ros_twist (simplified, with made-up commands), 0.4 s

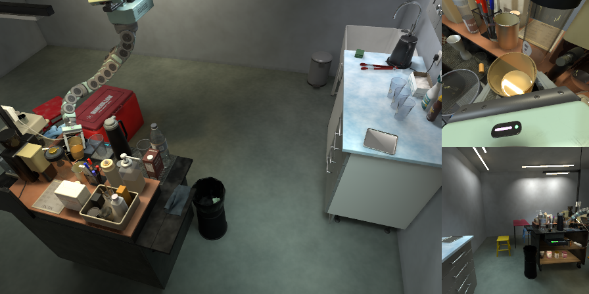R 856 -80 945, 65 42 -63, 68 -70 22, 79. Base. Camera 1794 1204 2230, -65 -23 -72, -28 96 -5

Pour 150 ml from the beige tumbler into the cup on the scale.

twist: {linear: {x: -0.022, y: 0.021, z: 0.105}, angular: {x: -0.40, y: -0.38, z: 0.00}}
gripper: {position: 0.069}
cmd_vel: {linear: {x: 0.000, y: 0.000}, angular: {z: 0.000}}
